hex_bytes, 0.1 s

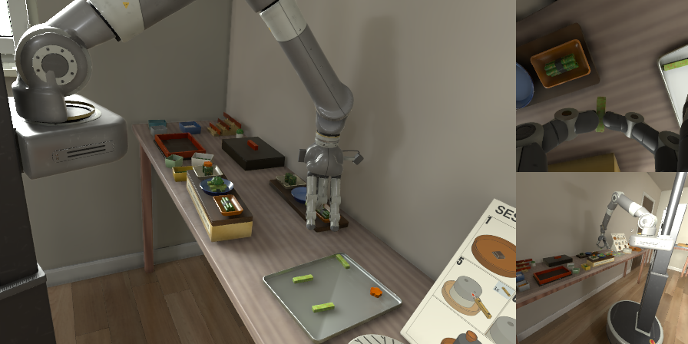R 200 479 912, 0 100 5, 2 5 -100, 4, tips 0 -16 158, 30 114 166, 0 11 161, -30 119 162. Base. Camera 580, 4 40 91, 100 -9 0

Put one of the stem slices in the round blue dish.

8027818078088108E5FFA800800800800800800800800800800800800800800800
